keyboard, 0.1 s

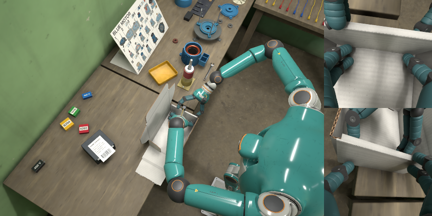R 197 1236 620, -58 61 -54, -82 -46 35, 92, tips 0 -49 145, 12 63 144, -12 57 145. L 167 1261 589, 22 83 51, 92 1 -40, 83, tips 0 50 145, 12 -50 147, -12 -49 146. Base. Camera 2086, 4 89 46, 100 -5 0

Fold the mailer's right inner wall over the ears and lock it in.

R> d2 x14 thumb 0 1 0 index 0 -1 0 middle 0 -1 0 L> s1 z3 index 0 1 -1
